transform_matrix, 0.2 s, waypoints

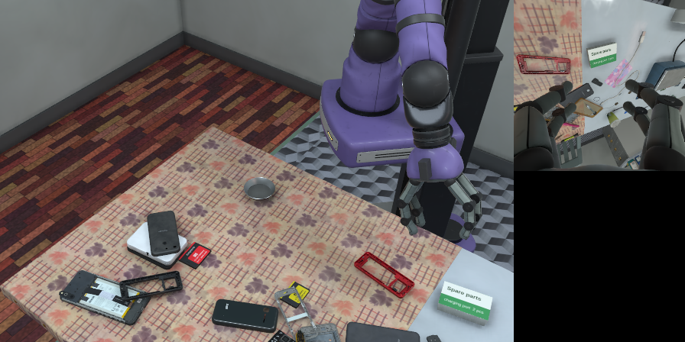R 96 546 179, -13 45 -88, -73 56 39, 73, tips 18 -45 147, 18 45 147, -18 45 147, -18 -45 147. Camera 504 1180 926, -10 -74 -67, -99 13 0
matrix: -0.671 -0.730 -0.128 0.096 -0.695 0.560 0.450 0.546 -0.257 0.391 -0.884 0.179; gripper: 0.073; thumb: 0.018 -0.045 0.147; index: 0.018 0.045 0.147; middle: -0.018 0.045 0.147; ring: -0.018 -0.045 0.147

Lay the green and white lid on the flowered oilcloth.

matrix: -0.836 -0.502 -0.223 0.086 -0.547 0.720 0.427 0.555 -0.054 0.479 -0.876 0.160
